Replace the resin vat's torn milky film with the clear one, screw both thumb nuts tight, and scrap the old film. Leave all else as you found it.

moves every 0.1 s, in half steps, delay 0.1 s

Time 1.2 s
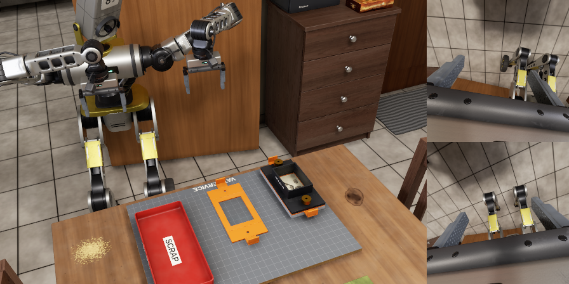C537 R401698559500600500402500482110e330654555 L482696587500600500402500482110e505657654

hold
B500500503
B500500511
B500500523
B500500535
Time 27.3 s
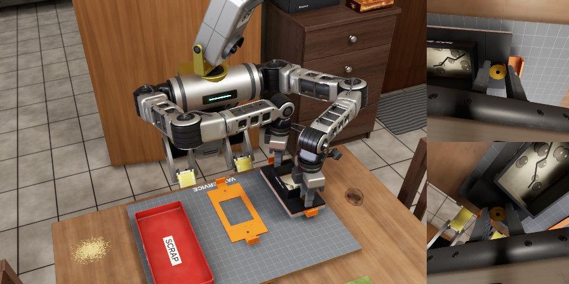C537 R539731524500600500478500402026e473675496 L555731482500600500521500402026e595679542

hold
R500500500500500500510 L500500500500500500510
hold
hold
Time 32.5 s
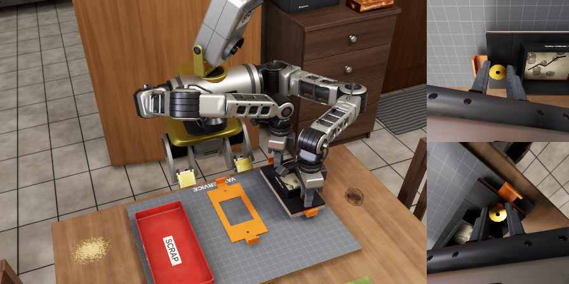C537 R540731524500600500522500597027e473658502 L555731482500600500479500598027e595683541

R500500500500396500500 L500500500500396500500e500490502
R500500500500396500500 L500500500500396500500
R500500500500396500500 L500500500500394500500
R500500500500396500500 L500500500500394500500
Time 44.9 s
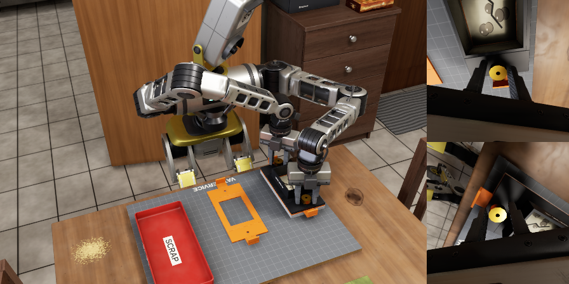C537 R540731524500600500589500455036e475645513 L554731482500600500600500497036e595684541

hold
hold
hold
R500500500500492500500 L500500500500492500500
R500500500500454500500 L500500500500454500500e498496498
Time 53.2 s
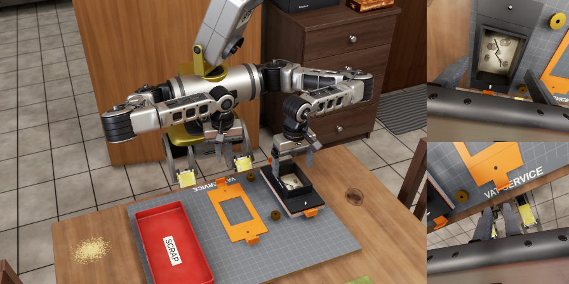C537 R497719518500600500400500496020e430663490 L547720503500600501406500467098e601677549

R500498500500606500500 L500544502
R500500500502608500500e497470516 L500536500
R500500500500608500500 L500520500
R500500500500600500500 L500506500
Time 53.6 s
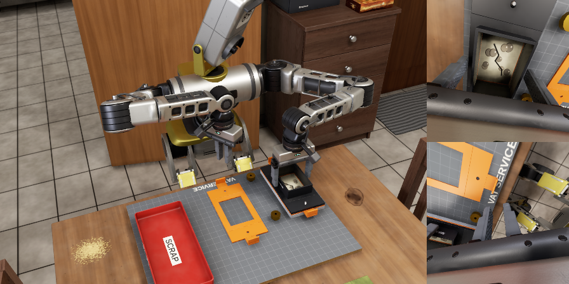C537 R497719518500600500427500568020e429656493 L547730503500600501405500467098e602682549

R500500500500562500500
R500500500500524500500
hold
L500500500500500500460
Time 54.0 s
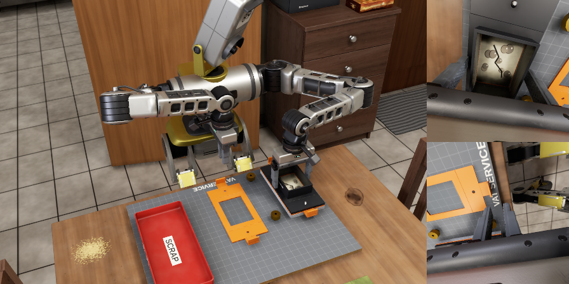C537 R497719518500600500467500594020e429653495 L547730503500600501405500467098e602682549

L500500500500500500460
L500500500500500500460
L500500500500500500490
L500500500500500500490
L500500500500500500490
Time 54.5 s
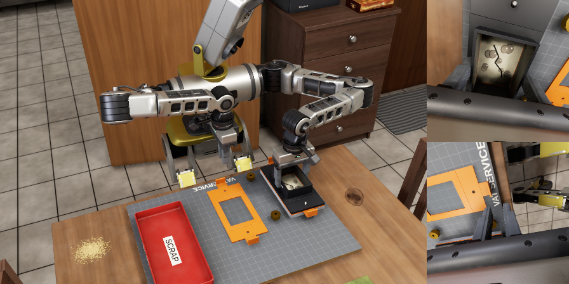C537 R497719518500600500466500594020e429653495 L547730503500600501405500467079e602682549

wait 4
L500484500
L502466500
L506442499
R504500500 L518430500
R521502508 L554442499
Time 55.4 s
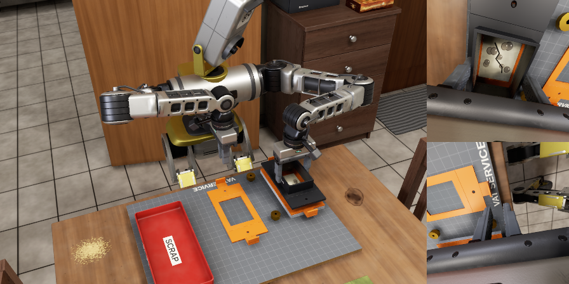C537 R497719518500600500466500594020e429653495 L548724503500600501406500467079e602679549

R545504518 L591464498
R570506527 L611482498e537502558
R583508532 L613488498e531500555
R591510536 L611490498e525500551
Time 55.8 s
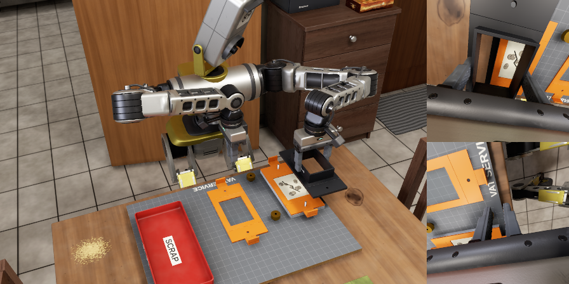C537 R505720522500600500467500594020e440652495 L564715503499600501405500467079e607678558

R593510537 L605490498
R591508534e594502529 L585490498
R585508534e585504532 L560494500
R568506526e566506526 L530496499
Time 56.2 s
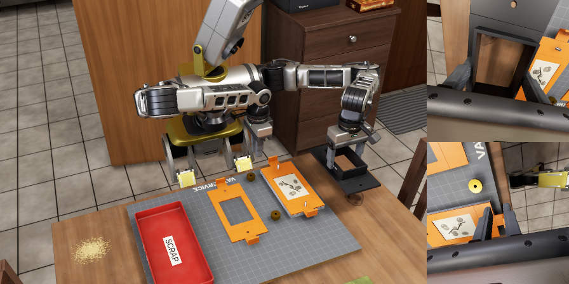C537 R525722529499600500467500594020e461652500 L586713503499600501405500467079e611678567

R549504519
R525502510 L498498500
hold
L500498500
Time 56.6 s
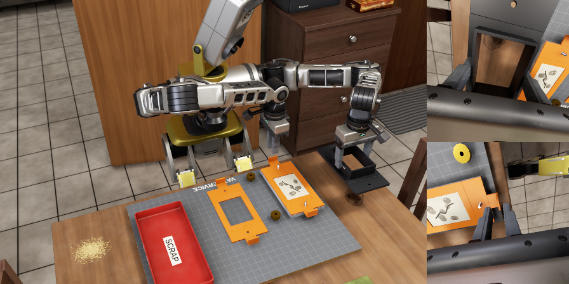C537 R536723534499600500466500594020e472653504 L590713503500600501405500467079e612678568

hold
R500502500
R500514500
R500530500
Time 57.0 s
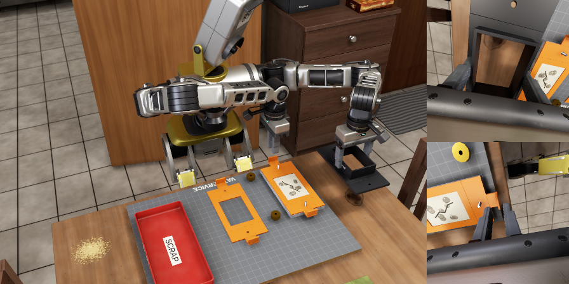C537 R536723534500600500467500594020e472653504 L590713503500600501405500467079e612678568

R500538500
R500538500500502500500
R500532500
R500528500
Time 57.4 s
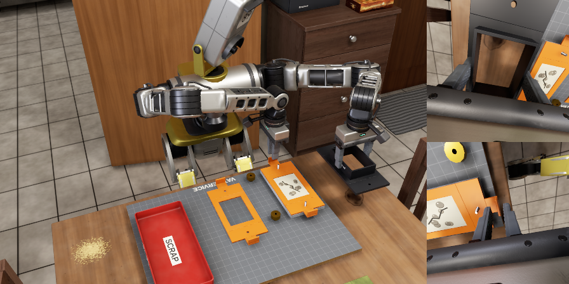C537 R536730534500600500467500594020e474656503 L590713503500600501405500467079e612678568

R500516500
hold
hold
R500500500500500500480
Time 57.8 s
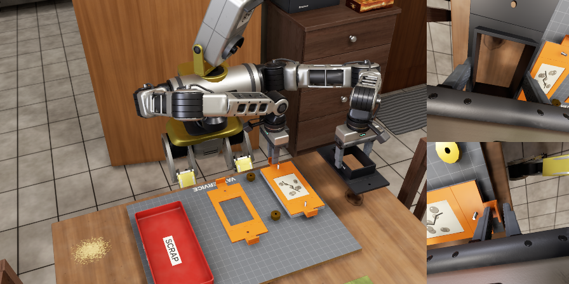C537 R536734534500600500467500595020e474658503 L590713503500600501405500467079e612678568

hold
hold
hold
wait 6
R500484500
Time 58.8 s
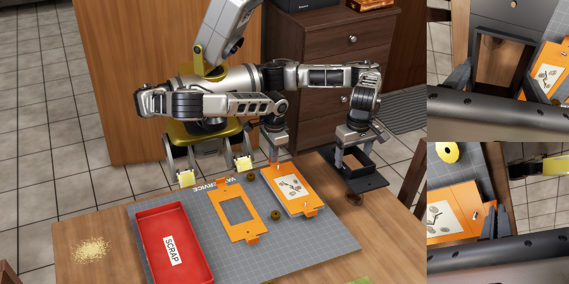C537 R536734534500600500467500595003e475658503 L590713503500600501405500467079e612678568

R498468500
R487460491
R472460481
R445474463
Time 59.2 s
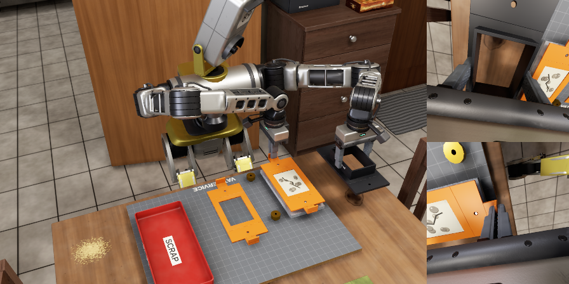C537 R535728533500600501467499594003e472656503 L590713503500600501405500467079e612678568

R422490451
R409500441500498500500
R407500439e396498474
R407500439
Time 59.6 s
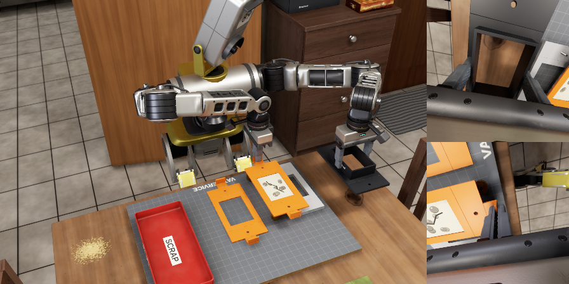C537 R520725523501600500467500594003e455654496 L590713503500600501405500467079e612678568

R407500439
R405500437
R405500439
R405500439e394518512
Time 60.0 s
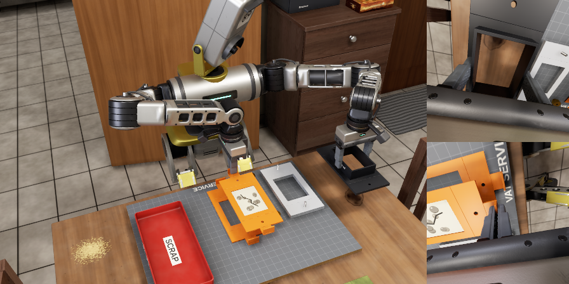C537 R500725510501600501467500594003e431656493 L590713503500600501405500467079e612678568

R407500439e398518521
R407498439498498502500
R407498439
R407498437
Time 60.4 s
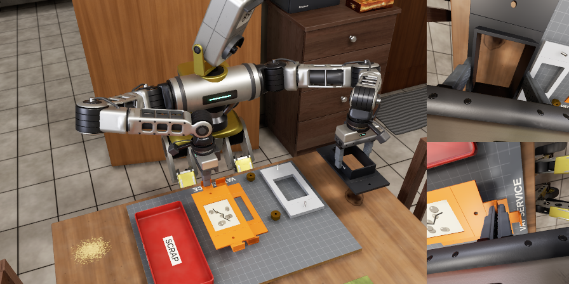C537 R480725497500600501466500594003e409661497 L590713503500600501405500467079e612678568

R407500437
R409500439
R415500444e444522539
R430500455
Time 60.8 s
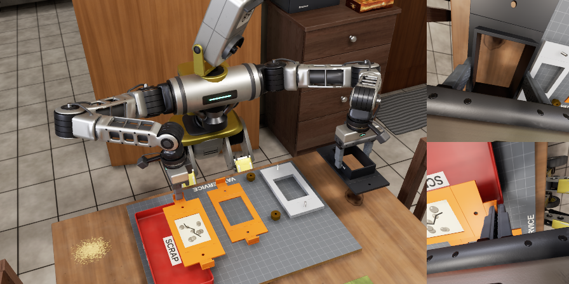C537 R461725484500600500466500594003e391669504 L590713503500600501405500467079e612678568

R451498467
R474498482
hold
hold
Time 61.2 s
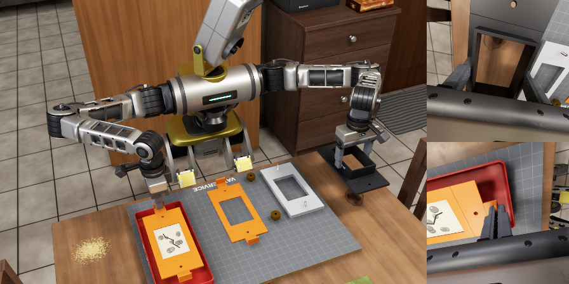C537 R449725476500600500466500594003e385672509 L590713503500600501405500467079e612678568

hold
hold
R498516502
R494534503
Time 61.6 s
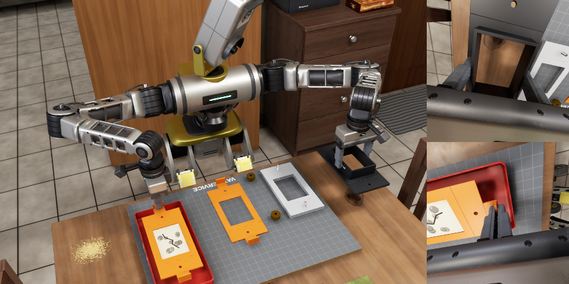C537 R449725476500600500466500594003e385672509 L590713503500600501405500467079e612678568

R494542503
R498538502
R500532500
R500524500
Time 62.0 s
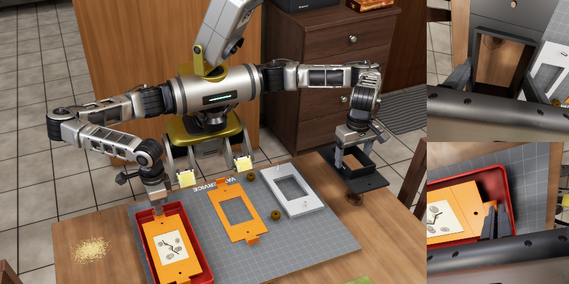C537 R448733477500600500466500594003e384675509 L590713503500600501405500467079e612678568

R500512500
R500504500500500498510
R500500500
R500500500500500500500
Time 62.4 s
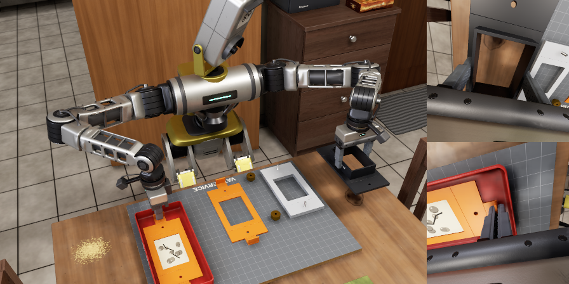C537 R448736477500600500466500594005e384676509 L590713503500600501405500467079e612678568

hold
hold
hold
R500476500
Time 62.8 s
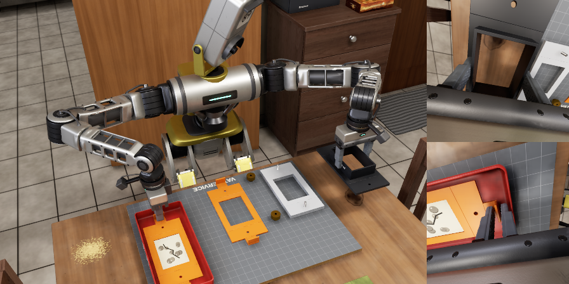C537 R448736477500600500466500594013e384676509 L590713503500600501405500467079e612678568

R504452502
R522446518
R545456536500500500503e525466486
R565474552
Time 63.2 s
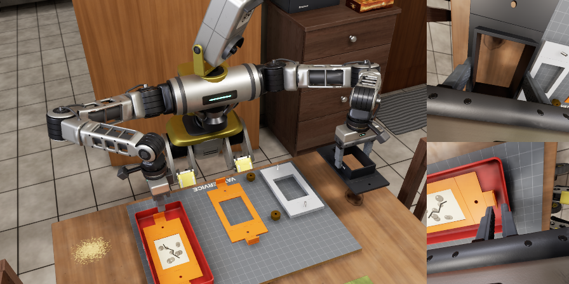C537 R452727479500600500466500594015e385674509 L590713503500600501406500467079e612678568

R577490563
R582498568
R584498568
R584500568e578464465
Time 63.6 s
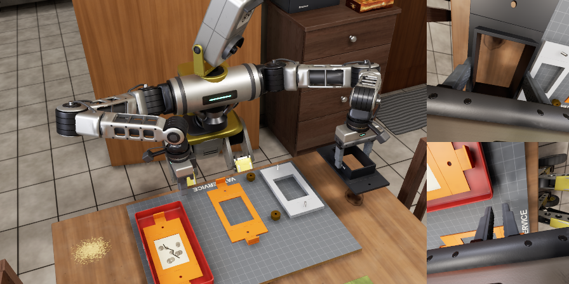C537 R468725493500600500466500594016e395667503 L590713503500600501405500467079e612678568

R582500566500502500503e585460470
R581498564e589464474
R575498561e586470482
R560500550502500498500e571478488
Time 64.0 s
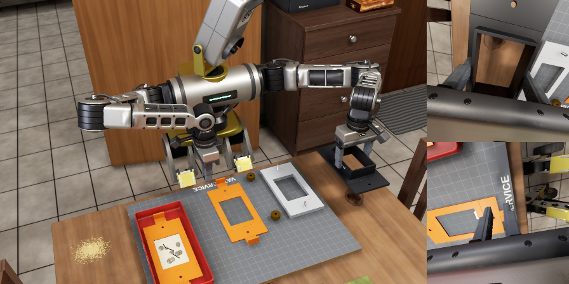C537 R485725507499600499466500594019e413658496 L590713503500600501406500467079e612678568

R543500534
R522500518
hold
hold
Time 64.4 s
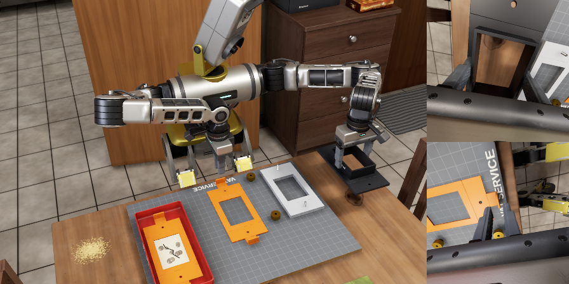C537 R493725513500600500466500594019e425655494 L590713503500600501405500467079e612678568

hold
R500518500
R500536500
R500544500
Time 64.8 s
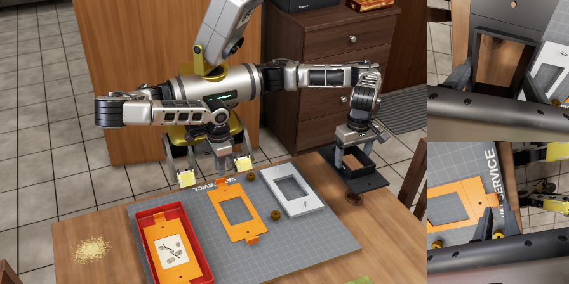C537 R493727513500600500466500594019e425656494 L590713503500600501405500467079e612678568

R500542500
R500538500
R500532500
R500518500
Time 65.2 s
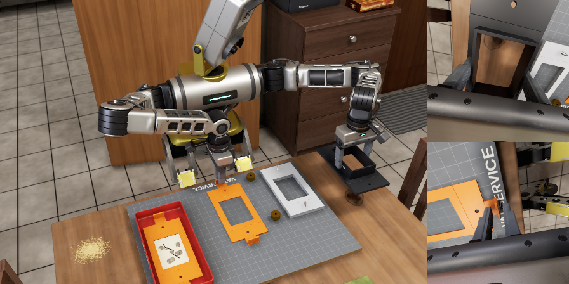C537 R493736513500600500466500594019e427660492 L590713503500600501405500467079e612678568

R500506500
hold
R500500500500500500481
hold
hold
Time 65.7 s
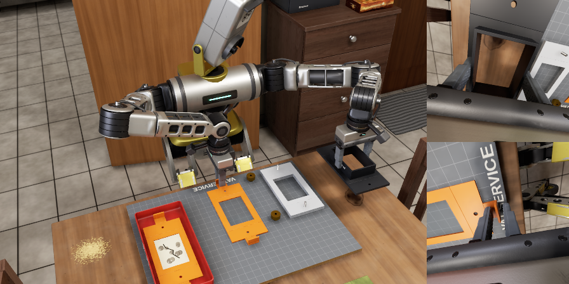C537 R493738513500600500466500594017e428661491 L590713503500600501405500467079e612678568

hold
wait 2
R500474500
R504450502
R527444513e519466514
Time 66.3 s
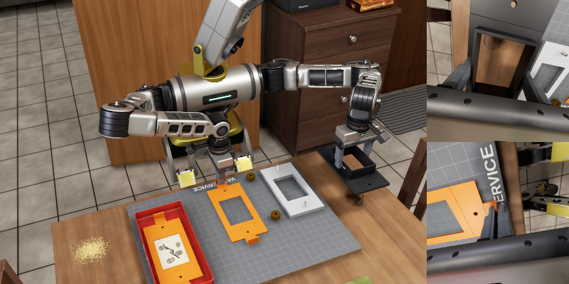C537 R493736513500600500466500594003e427660492 L590713503500600501405500467079e612678568

R552456525e555466511
R577476537
R592492543
R600500547
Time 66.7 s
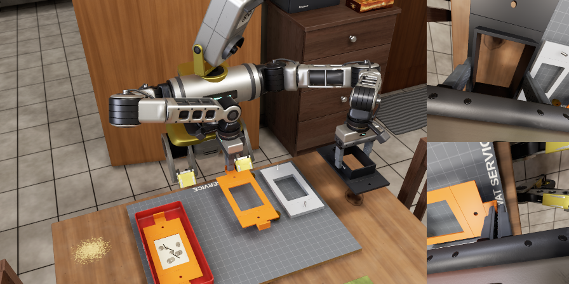C537 R503727518500600500466500594003e438654494 L590713503500600501406500467079e612678568

R600500547
R596500545
R590500542e591502534
R573500535
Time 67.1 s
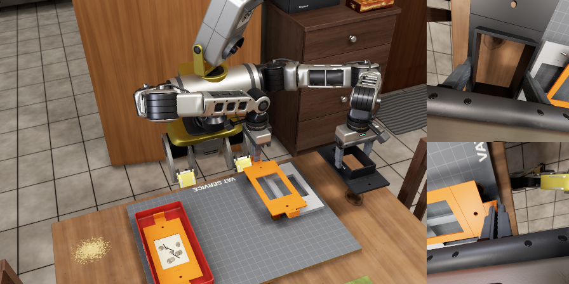C537 R524727528499600500466499594003e461654498 L590713503500600501405500467079e612678568

R552500525
R527500513
hold
hold
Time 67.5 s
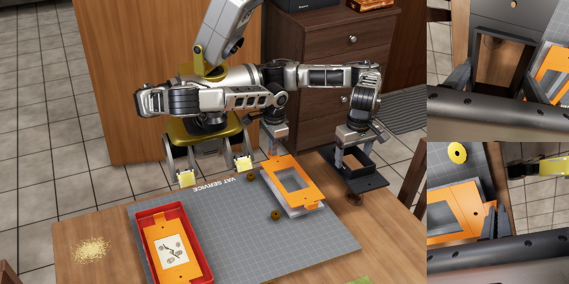C537 R536727534500600500466499594003e473655503 L590713503500600501405500467079e612678568

hold
R500506498
R500512498498502500500
R500512500
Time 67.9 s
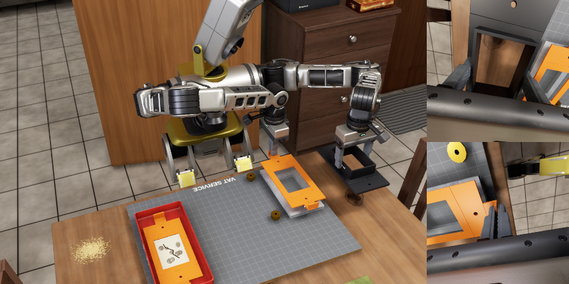C537 R536727534500600500466500594003e473656503 L590713503500600501405500467079e612678568

R500510500
R500514500
R500518500
R500520500
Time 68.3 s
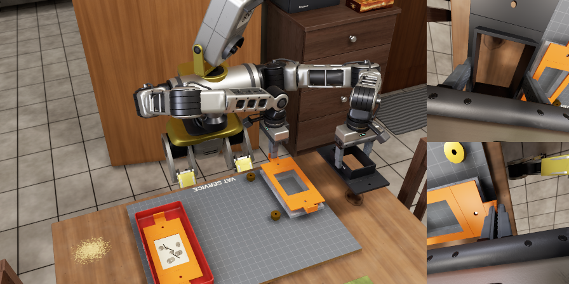C537 R536730534500600500467500594003e473656503 L590713503500600501405500467079e612678568

R500520500
R500512500
hold
hold
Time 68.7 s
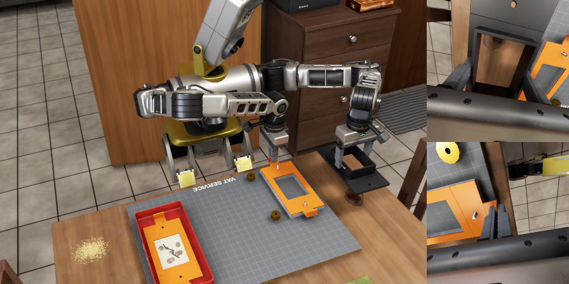C537 R536734534500600500467500594003e474658503 L590713503500600501405500467079e612678568

R500500500500500500513
hold
hold
hold
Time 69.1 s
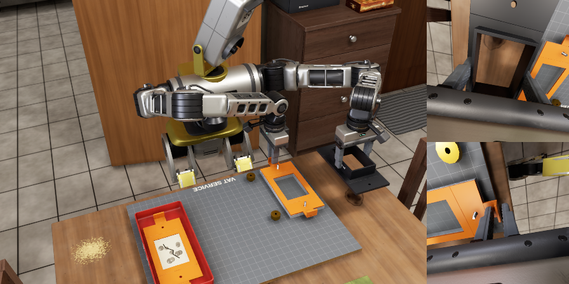C537 R536734534500600500467500594016e474658503 L590713503500600501405500467079e612678568

R498496500 L496498500
R498474500 L478500500
R494452497500498500505 L456504500
R473454487500486498500 L434506502
R448468475500474500511 L417508502
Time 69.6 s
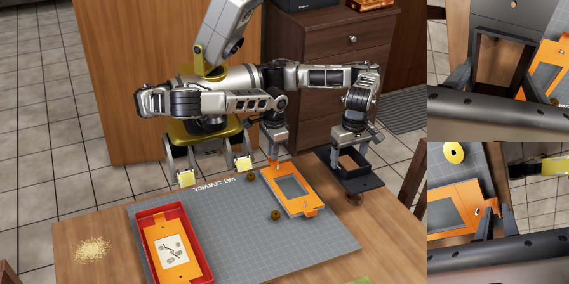C537 R536729534500600500467500594016e473656503 L585714503500600501405500467079e611678567

R431482468500466500500 L407508502
R425490465500462500506 L405510501
R423494465500462500500e420504473 L405510501
R423496465500462502506e420504479 L407510502
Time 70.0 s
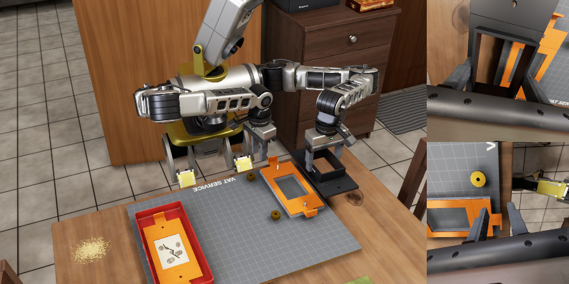C537 R522724527501600500446501584033e458655497 L566716503500600500406500467079e608678559

R425496467500462502500 L417516502
R431496468500464502503 L434524502e477498468
R444496475500472502500 L460530500
R459496482500480500500 L484532501
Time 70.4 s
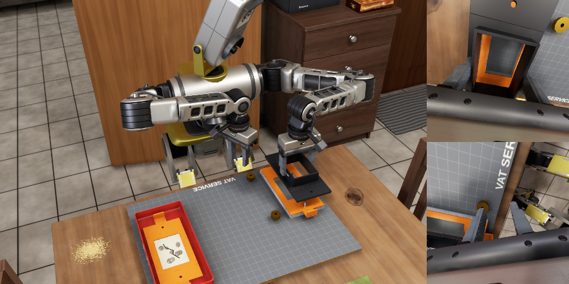C537 R507723520500600500425500566042e440657492 L549720503500600501406500467079e602677550

R479498490500490500500 L498522500
hold
R500500500500500502500 L500498500
hold
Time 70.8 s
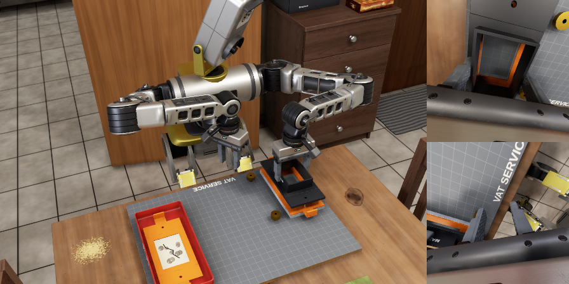C537 R501722517501600500419500558042e434659492 L547724503500600501406500467079e601679549

R500500500
L500504502498500500500
L500508502
L500510502
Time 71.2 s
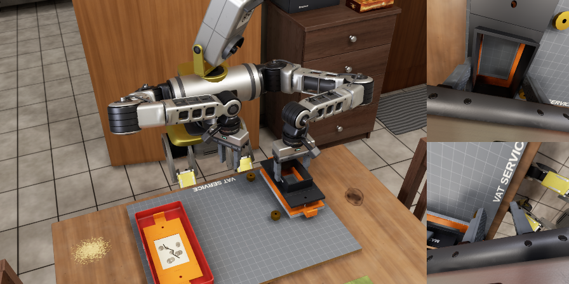C537 R501722517500600500419500558042e434659492 L546725503500600500405500467079e601679549

L500508500
L500510500
L500512502
L500518502
